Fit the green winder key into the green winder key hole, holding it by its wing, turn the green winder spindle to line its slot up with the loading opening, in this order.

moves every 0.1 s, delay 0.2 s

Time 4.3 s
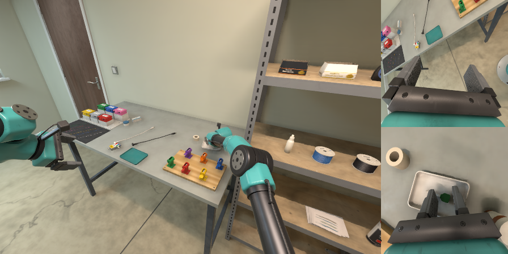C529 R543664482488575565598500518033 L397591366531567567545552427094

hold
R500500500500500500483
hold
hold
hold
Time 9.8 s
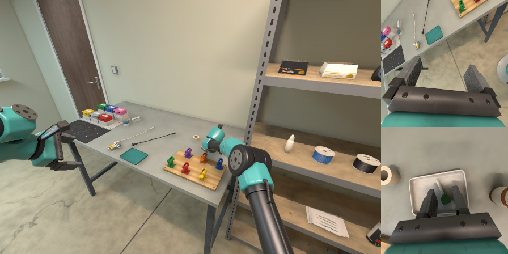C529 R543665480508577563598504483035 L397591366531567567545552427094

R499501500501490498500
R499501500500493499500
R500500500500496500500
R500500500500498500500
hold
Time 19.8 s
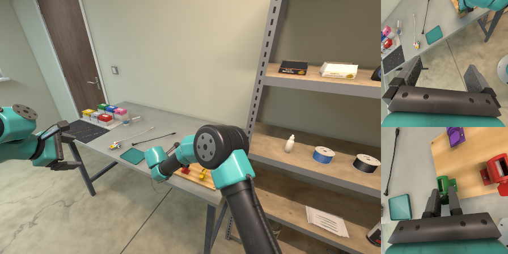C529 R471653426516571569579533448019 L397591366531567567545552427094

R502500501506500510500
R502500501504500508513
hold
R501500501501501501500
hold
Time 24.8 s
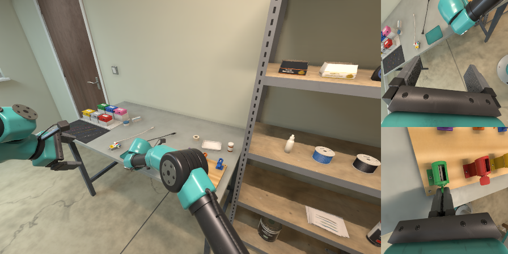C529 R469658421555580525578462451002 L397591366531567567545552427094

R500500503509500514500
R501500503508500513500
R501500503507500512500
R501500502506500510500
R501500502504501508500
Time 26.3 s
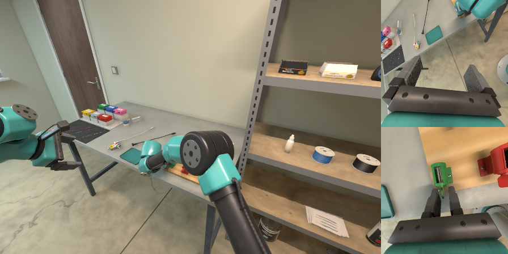C529 R468658422523586546584506447020 L397591366531567567545552427094

R497480493500500500540
R495471491501500500532
R493466490502500500500
R492466489503500500500
R493470490504500500500
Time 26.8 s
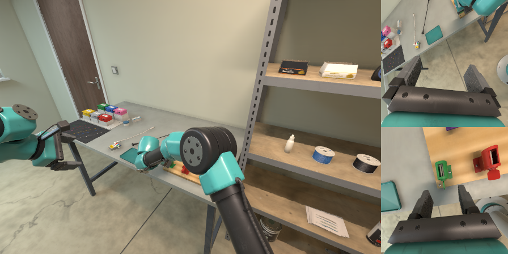C529 R466648419523586547584507447060 L397591366531567567545552427094

R495477493
R496485496502500499500
R498492498
hold
hold
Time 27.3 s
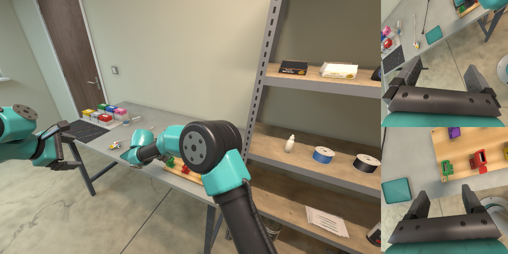C529 R463636415523583551585509447070 L397591366531567567545552427094

hold
hold
hold
hold
hold
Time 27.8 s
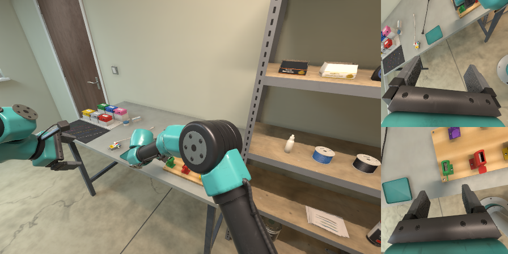C529 R463636415523583551585509447070 L397591366531567567545552427094

hold
hold
hold
hold
hold
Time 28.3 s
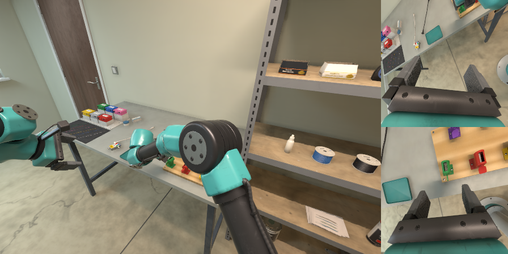C529 R463636415523583551585509447070 L397591366531567567545552427094

done
